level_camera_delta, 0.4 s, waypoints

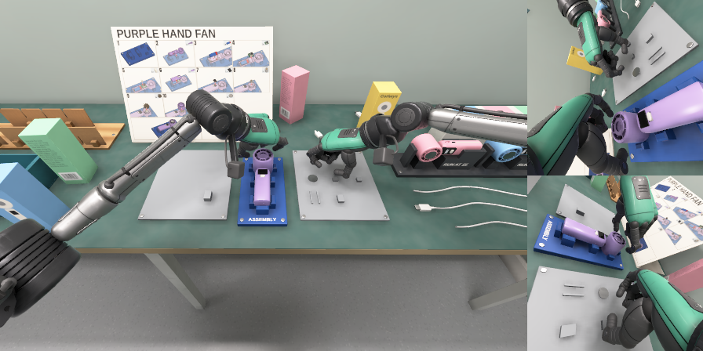R 158 425 392, -3 100 3, -86 -4 51, 18, tips 17 24 107, 17 70 108, 6 44 74, -9 40 66, -22 39 60. L -6 397 429, -10 91 40, -95 3 -31, 39, tips 15 -10 115, 15 -84 116, 7 -44 74, -10 -40 65, -21 -39 59. Base. Head 0 39. Camera 451, 0 75 66, 100 0 0

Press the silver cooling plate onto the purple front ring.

R470508499500500500501t500500500i500499500m500500500l500500500 L473455487500499500499t499501500i500501500m500500500r500500500l500500500 B500500500
